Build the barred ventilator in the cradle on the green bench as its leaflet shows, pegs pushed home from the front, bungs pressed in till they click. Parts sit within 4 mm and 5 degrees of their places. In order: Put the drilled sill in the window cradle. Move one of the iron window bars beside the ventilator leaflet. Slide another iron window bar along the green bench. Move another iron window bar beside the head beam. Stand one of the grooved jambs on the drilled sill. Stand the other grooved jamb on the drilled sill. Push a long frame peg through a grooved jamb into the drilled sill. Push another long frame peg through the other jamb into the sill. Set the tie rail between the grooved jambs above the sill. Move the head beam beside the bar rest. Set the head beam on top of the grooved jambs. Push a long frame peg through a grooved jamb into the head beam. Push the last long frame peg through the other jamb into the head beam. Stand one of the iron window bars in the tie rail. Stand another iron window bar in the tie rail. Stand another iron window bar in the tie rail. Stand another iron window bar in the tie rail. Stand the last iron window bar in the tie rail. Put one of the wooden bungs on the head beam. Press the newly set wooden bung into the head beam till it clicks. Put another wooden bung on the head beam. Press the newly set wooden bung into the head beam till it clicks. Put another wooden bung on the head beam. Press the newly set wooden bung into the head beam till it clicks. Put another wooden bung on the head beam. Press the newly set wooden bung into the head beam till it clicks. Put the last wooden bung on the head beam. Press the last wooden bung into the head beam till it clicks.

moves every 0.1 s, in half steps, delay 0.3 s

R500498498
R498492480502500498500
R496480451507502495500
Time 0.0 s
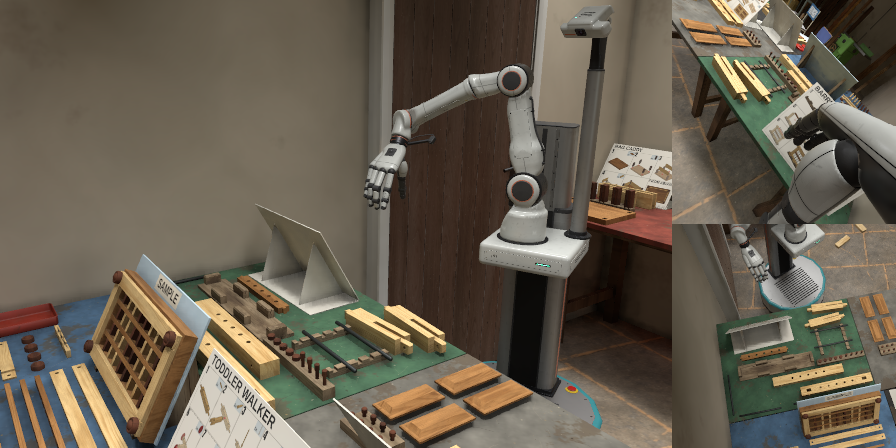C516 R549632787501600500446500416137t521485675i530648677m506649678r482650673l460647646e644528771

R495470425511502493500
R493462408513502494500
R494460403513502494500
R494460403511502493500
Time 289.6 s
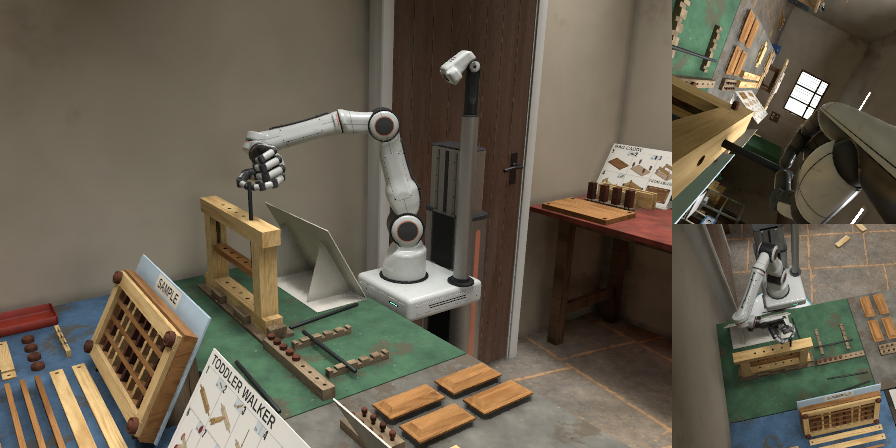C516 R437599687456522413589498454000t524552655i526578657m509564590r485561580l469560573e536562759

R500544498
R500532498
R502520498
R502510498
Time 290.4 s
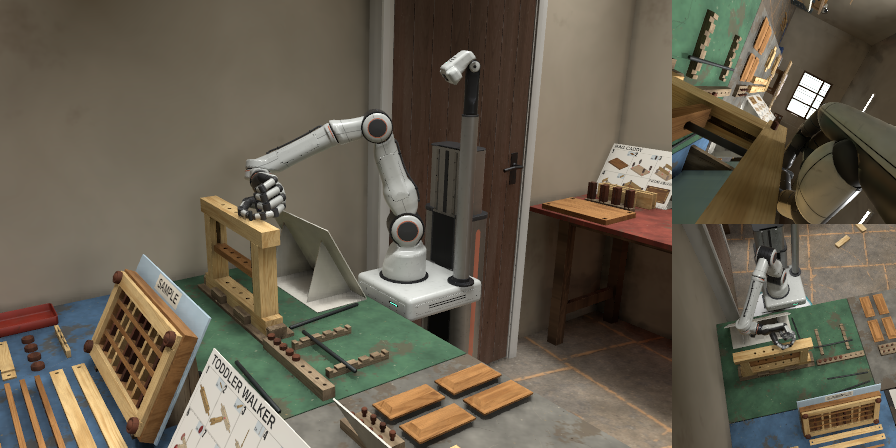C516 R437619686456522413589498454000t524551654i526577657m510563591r485561581l469559573e531563759

R502500500t499500500i500499500
Rt500499500i500501500
Rt500498500i500502500
Rt500497500i500503500
R502496500t500497500i499504500m500500501r500500501l500500501
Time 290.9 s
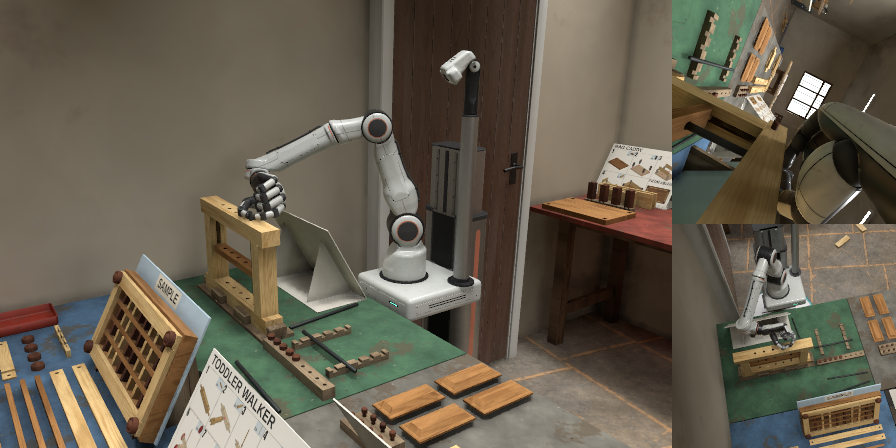C516 R437619686456523413589498454000t524551655i526578657m510563591r485561581l469559573e531563759

R503484504t500497500i499506500m500499507r500497504l501497504
R505472509t500499500i499505500m499500509r500497505l501496505
R505468509m500500504r500499503l501497505
R505476507m500500503r501497505l501500502
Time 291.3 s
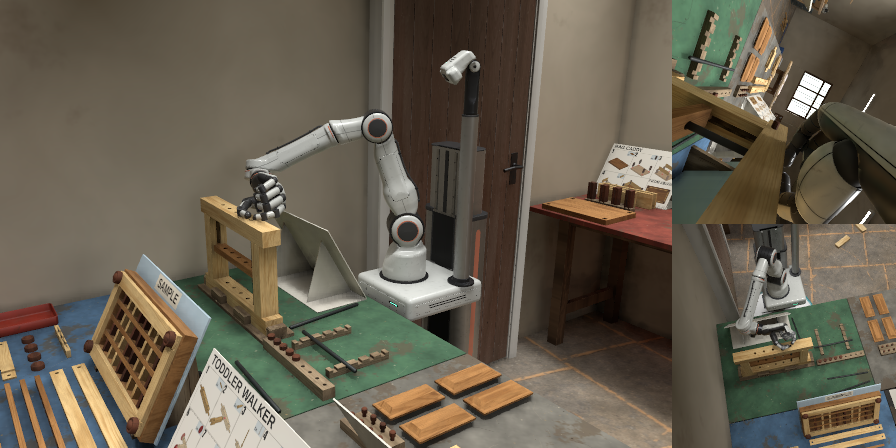C516 R437619686456523413589498454003t524548655i526581657m510563591r485561581l469559574e531563759

R503486504m500500503r501498505l501500503
hold
Rm500500503r499500502l500500503
Rm500500503r499501502l500500502
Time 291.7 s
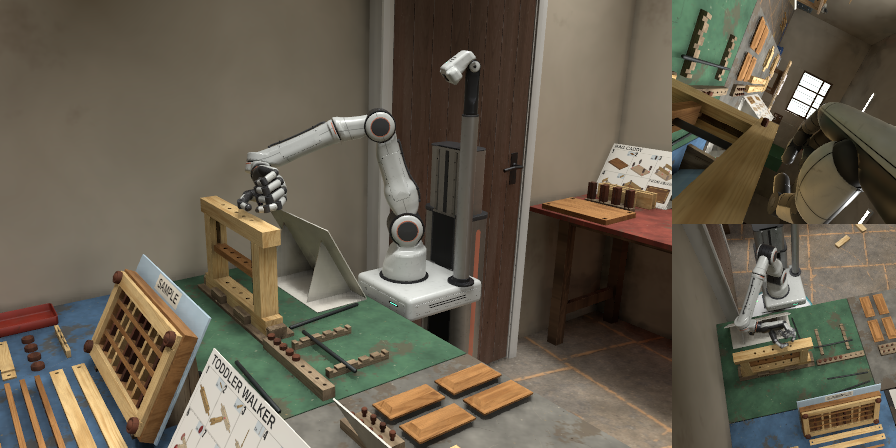C516 R437614688456523413589498454006t524547655i525586657m509562599r486557587l470555579e534562759

Rm500500503l500500502
R502492500m499500503r500501502l500501502e500494500
R502482500e500484500
R502470500m500500501e500472500
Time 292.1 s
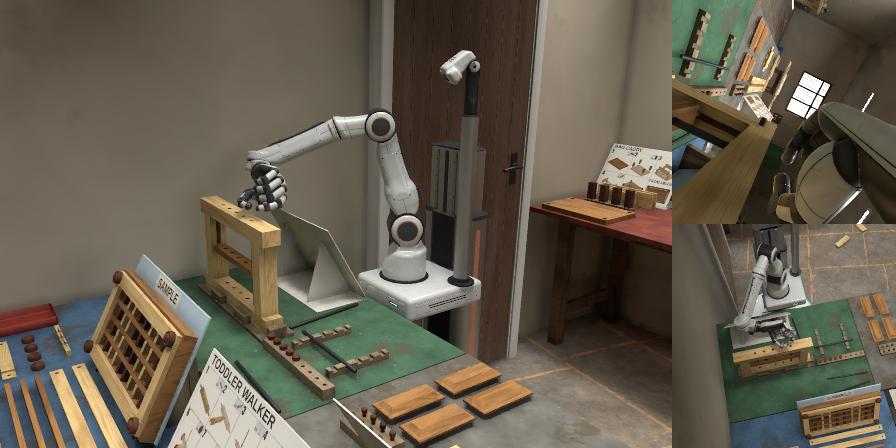C516 R437613688456523413589498454006t524547655i525586657m509562603r486556592l470555583e534562759

R502462502l501500500e500464500
R502452502e502460500
R500450500e502460500
R500454500e500460500
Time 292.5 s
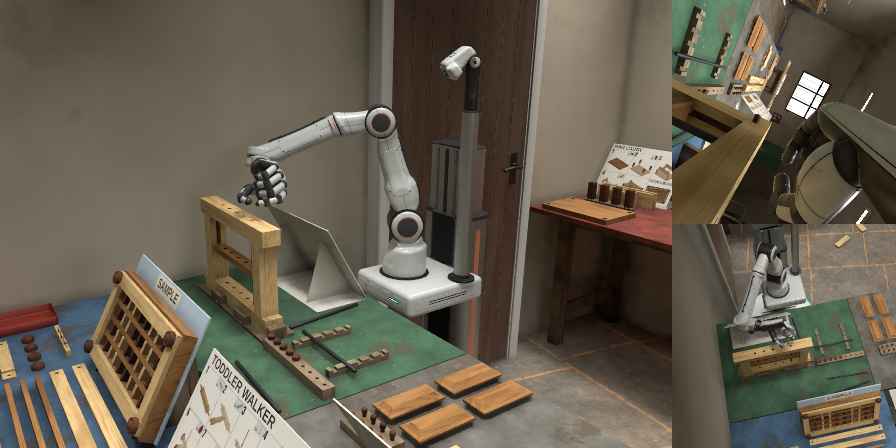C516 R438608688456523413589498454006t524547655i525587657m509562605r486557594l469556585e534559759

R502458500e500458500
R502462502e500460500
R502458500e500460500
R502460500e498460500
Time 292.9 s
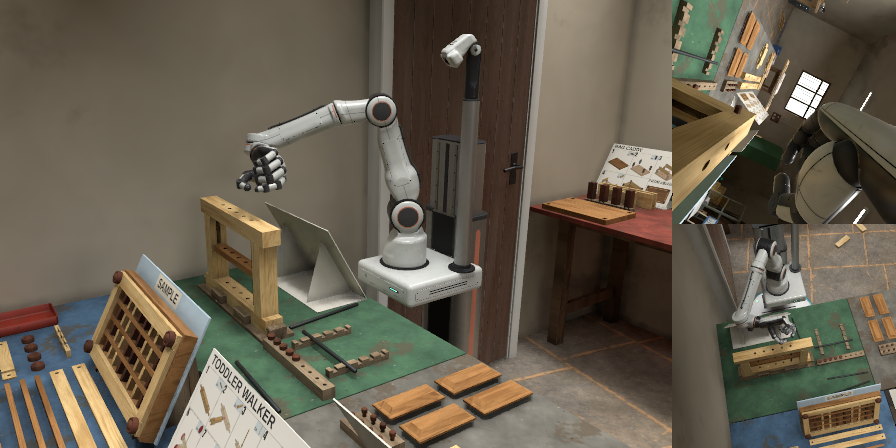C516 R437598688456523413589498454006t524547655i525586657m509562605r486557594l470556585e534550759

R502460500e498460500
R502458502e500460500
R502458502e500460500
R502458500e500460500
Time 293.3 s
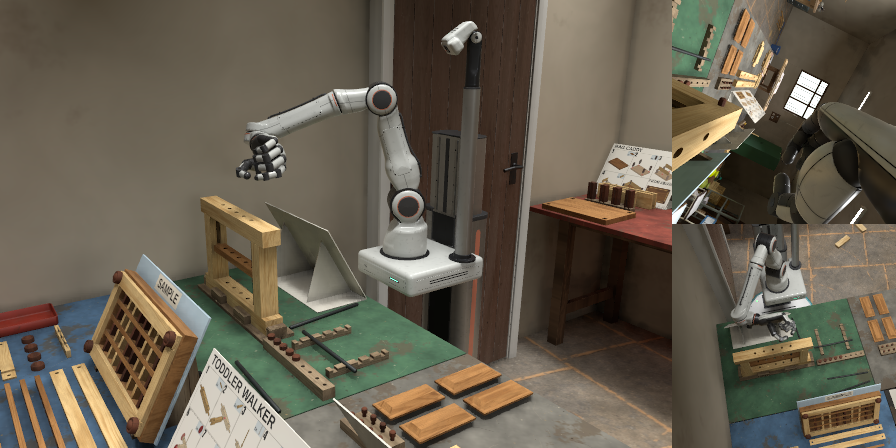C516 R438589688456523413589498454006t524547655i525586657m509562605r486557594l470556584e534541759

R500458500e498460500
R500460500e500460500
R502460502e500460500
R502460500e500460500
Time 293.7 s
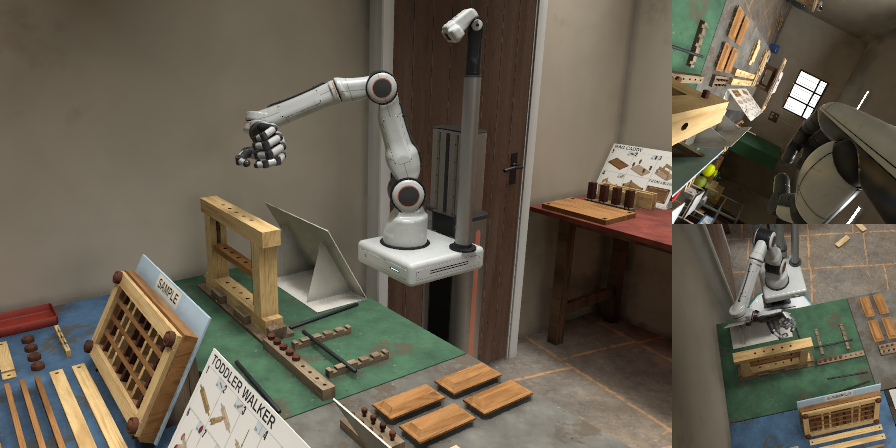C516 R437580688456523413589498454006t524547655i525586657m509562605r486557594l470556585e534532759

R502460500e500460500
R502464500e498460500
R502472502e496462500
R502486502e498478500
